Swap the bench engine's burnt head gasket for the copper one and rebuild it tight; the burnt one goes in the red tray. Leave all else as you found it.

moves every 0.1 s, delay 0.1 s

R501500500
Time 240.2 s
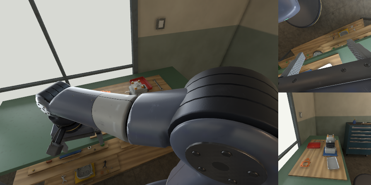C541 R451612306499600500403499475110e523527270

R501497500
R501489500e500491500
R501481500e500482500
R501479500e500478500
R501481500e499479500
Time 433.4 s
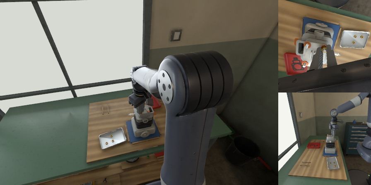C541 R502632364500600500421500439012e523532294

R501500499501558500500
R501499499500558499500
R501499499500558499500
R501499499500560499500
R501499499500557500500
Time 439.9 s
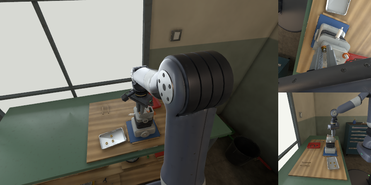C541 R502632364500600500422500562012e523532294

R500499499500450500506
R501500500500441501500
R501500500499443501500
R501500500500458500500
R500499499500479500482
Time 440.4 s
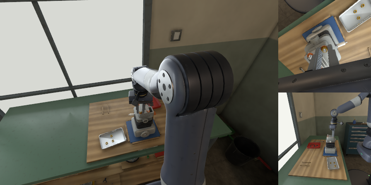C541 R502632364500600500401500486018e523532294

R500499499500512500500
R501499500500543500500
R501499500500557499500
R501499500500557499500
R501499500501543500500
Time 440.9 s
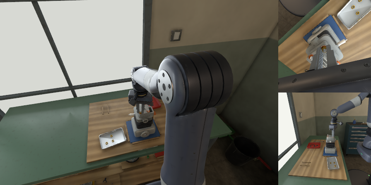C541 R502632364500600499405500531012e523532294

R501499500501527500500
R501499499500513500500
R501499499500505500500
hold
hold
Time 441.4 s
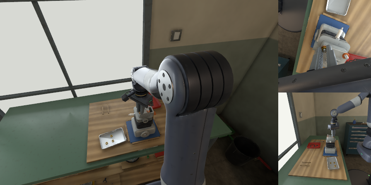C541 R502632364500600500421500562012e523532294

hold
R501499500500500500510
R501499500500500500506
hold
R500500499
R500499499
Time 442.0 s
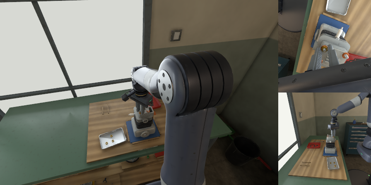C541 R502632364500600500421500562018e523532294

R500493499
R499487499
R493484497500495500500
R484486494500489500503
R470496489500484500500
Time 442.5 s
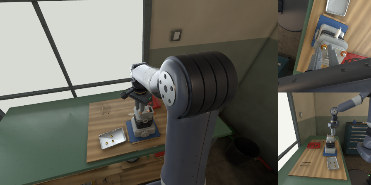C541 R500628364500600500420500560018e523531292

R459507486500481500500
R457521485500480500500
R458533485500479501500
R461540486500479501500
R463542487500479500500
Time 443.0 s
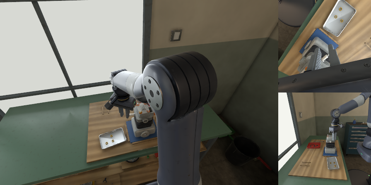C541 R479635356500600500404500528021e515533293

R464542487500479500500
R464544487500479501500
R466545488500479501500
R469544489500479501500
R477542492500481501500
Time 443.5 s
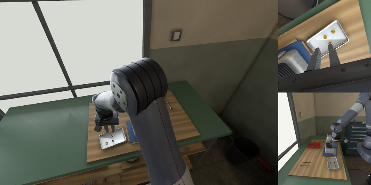C541 R459659349501600500401501488021e499542303

R486540495500483501500
R494531497500487501500
R499520498500492500500
R501509499500496500500
R501502500
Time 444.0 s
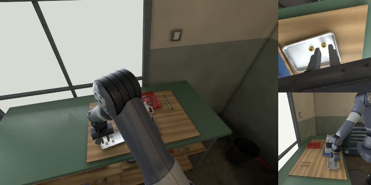C541 R451678347500600500408500460021e487552310

R501499500
hold
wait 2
R502499500
hold
hold
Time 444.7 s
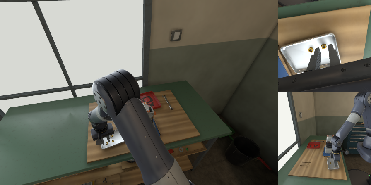C541 R452679347500600500409500459021e487552311

hold
R502503499
R503506498
R502508499
R501507499
hold
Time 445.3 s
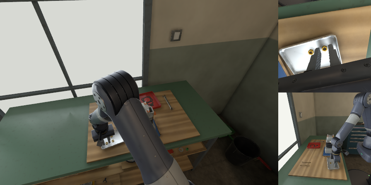C541 R452682346500600500409500459021e486554312

R501500500500500501479
hold
hold
hold
R501498499
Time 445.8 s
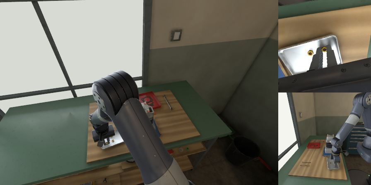C541 R452683346500600500409500459012e486554312

R501493499
R502485500500498500500
R503472501500486500500
R506459502500472500500
R513450507500460500500
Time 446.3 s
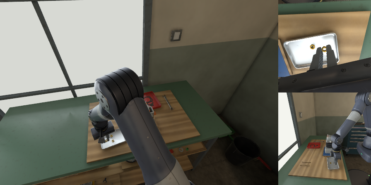C541 R453671347500600500420500440012e491547307

R521445512499452500500
R530445517499450500500
R536448521500449500500
R538451522500450500500
R538453523500451500500
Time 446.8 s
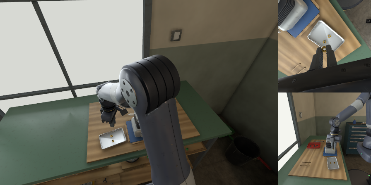C541 R467645356499600500490500400012e506538300

R542456525500449500500
R545463526500449500500
R551473530500447500500
R552485531500449500500
R552494531500452500500
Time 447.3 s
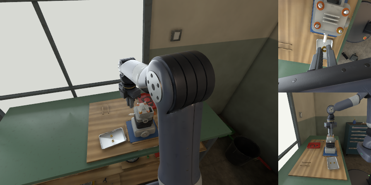C541 R491625371499600499576500436012e518533297

R545500527501458500500
R531507519501466500500
R516512509501477499500
R506509503500487499500
R501503500500496500500
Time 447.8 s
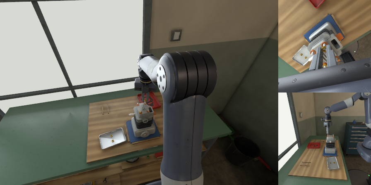C541 R509628381500600500600500494012e523536305

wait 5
R500500499
hold
hold
hold
R501500499
R501502499
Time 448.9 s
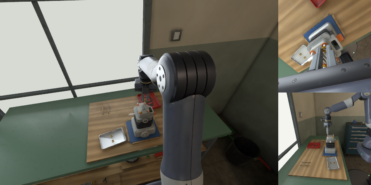C541 R508628381500600500600500494012e523536305

R501504499
R501505499
R501505499
R500505499
R500503499
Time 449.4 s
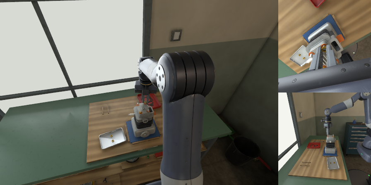C541 R509631381500600500600500494012e523537306

hold
hold
R500501499500525500500
R500501499500550500500
R500501499500558500500
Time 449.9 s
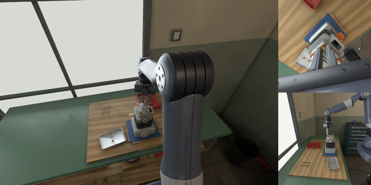C541 R508631381500600500591500459012e523537306

R500501499500559499500
R500501499500559499500
R500501499500559500500
R500501499500561500500
R500501499500560499500
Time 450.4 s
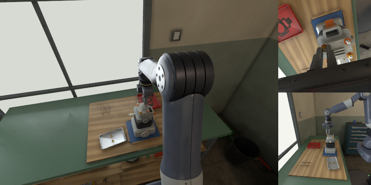C541 R508631381500600500515500401012e523537306

R500501499500561499500
R500501499500560500500
R501501499500561500500
R501501499500560500500
R501501499500560499500
